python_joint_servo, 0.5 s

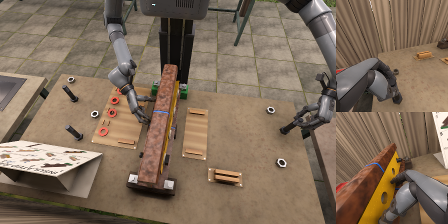R joints -16 25 -27 116 48 -34 37, 440 -48 112, -2 87 -50, 99 -3 -10, 95, tips 17 -10 123, 28 98 126, 6 104 125, -13 40 66. L joints -20 73 5 75 124 -47 -29, 415 598 140, 8 -46 -89, -99 -15 -1, 15, tips 17 -28 124, 25 -60 124, 6 -60 125, -13 -40 60. Torso joints 773. Base. Camera 840 87 795, -51 -8 -86, -15 99 0
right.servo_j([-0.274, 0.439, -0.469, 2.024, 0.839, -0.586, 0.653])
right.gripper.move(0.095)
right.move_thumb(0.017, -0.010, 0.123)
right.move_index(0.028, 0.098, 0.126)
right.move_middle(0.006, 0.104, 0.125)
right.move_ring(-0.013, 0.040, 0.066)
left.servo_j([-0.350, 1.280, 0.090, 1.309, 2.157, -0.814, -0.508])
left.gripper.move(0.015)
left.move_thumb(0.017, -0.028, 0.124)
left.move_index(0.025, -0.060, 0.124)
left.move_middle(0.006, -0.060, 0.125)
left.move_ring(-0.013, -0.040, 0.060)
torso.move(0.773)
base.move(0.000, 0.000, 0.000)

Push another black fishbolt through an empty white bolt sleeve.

right.servo_j([-0.255, 0.445, -0.486, 2.019, 0.856, -0.600, 0.643])
right.gripper.move(0.091)
right.move_thumb(0.016, -0.010, 0.123)
right.move_index(0.027, 0.091, 0.127)
right.move_ring(-0.013, 0.040, 0.067)
left.servo_j([-0.352, 1.293, 0.077, 1.343, 2.141, -0.784, -0.481])
left.gripper.move(0.000)
left.move_thumb(0.019, -0.049, 0.117)
left.move_index(0.024, -0.050, 0.121)
left.move_middle(0.006, -0.050, 0.120)
left.move_ring(-0.013, -0.041, 0.057)
base.move(0.000, 0.000, -0.001)
